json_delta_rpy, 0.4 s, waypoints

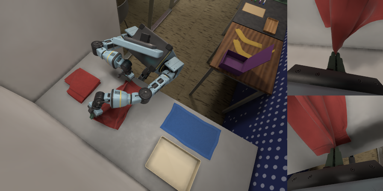R 349 17 885, -2 6 -100, 7 -100 -6, 3. L 791 101 933, 61 0 -80, 1 100 0, 2. Base. Camera 716 541 1907, -32 -29 -90, -73 68 4

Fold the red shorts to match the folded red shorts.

{"right": {"position": {"x": 4.8, "y": -20.0, "z": -15.2}, "rotation": {"roll": 7.2, "pitch": 0.6, "yaw": 7.2}}, "left": {"position": {"x": 5.8, "y": -20.7, "z": -24.2}, "rotation": {"roll": -0.3, "pitch": -3.2, "yaw": -1.7}, "grip": 0.03}, "base": {"forward": 0.0, "left": 0.1, "turn_left": 0.0}}
